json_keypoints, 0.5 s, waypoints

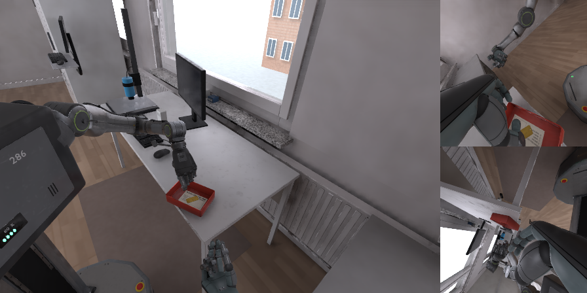R 603 88 156, -27 75 60, -48 43 -76, 30, tips 18 32 148, 28 80 149, 8 80 149, -11 48 78, -25 46 71. L 405 357 141, 0 1 -100, -52 86 1, 26, tips 20 -25 128, 19 -87 130, 8 -51 88, -12 -48 79, -26 -47 71. Camera 620 -275 812, -7 82 -57, 99 11 4
{"right": {"points": [635.7, -2.6, 84.1, 615.4, 76.9, 175.2, 591.0, 98.6, 136.9], "thumb": [17.8, 31.7, 148.3], "index": [28.2, 79.8, 149.5], "middle": [7.7, 79.9, 149.0], "ring": [-11.5, 48.2, 78.4], "little": [-25.5, 46.1, 70.8]}, "left": {"points": [405.3, 356.5, 261.4, 393.2, 377.0, 141.5, 417.0, 337.4, 141.2], "thumb": [19.7, -25.1, 128.3], "index": [19.4, -86.9, 129.7], "middle": [7.5, -51.5, 87.9], "ring": [-11.6, -47.7, 78.6], "little": [-25.8, -46.7, 70.7]}}

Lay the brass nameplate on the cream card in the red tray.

{"done": true}
